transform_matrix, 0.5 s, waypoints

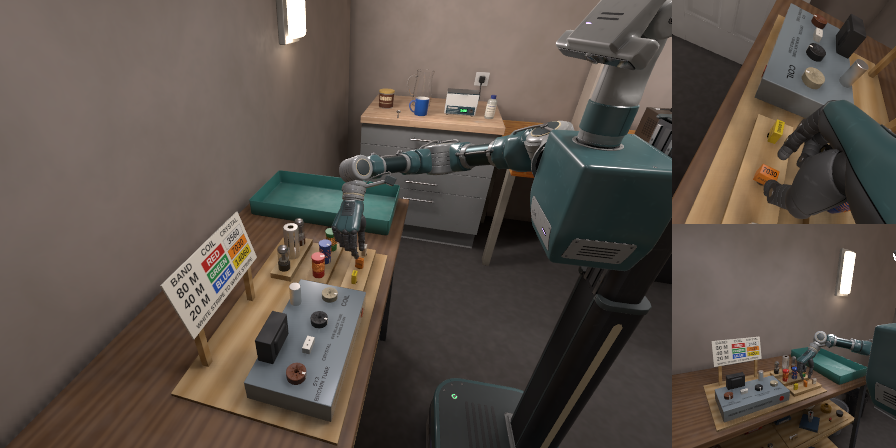R 494 -60 82, -21 5 -98, 21 98 1, 13, tips 15 27 125, 15 66 125, 6 44 74, -10 40 66, -22 39 59. Base. Camera 397 720 668, 17 -83 -54, -98 -20 0
matrix: -0.955 0.209 -0.209 0.494 0.203 0.978 0.050 -0.060 0.215 0.005 -0.977 0.082; gripper: 0.013; thumb: 0.015 0.027 0.125; index: 0.015 0.066 0.125; middle: 0.006 0.044 0.074; ring: -0.010 0.040 0.066; little: -0.022 0.039 0.059
base: 0.000 0.000 0.000

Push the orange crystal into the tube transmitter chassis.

matrix: -0.960 0.195 -0.202 0.490 0.189 0.981 0.050 -0.059 0.208 0.010 -0.978 0.054; gripper: 0.002; thumb: 0.015 0.035 0.125; index: 0.016 0.057 0.126; middle: 0.006 0.043 0.074; little: -0.022 0.039 0.060
base: 0.000 0.000 -0.001
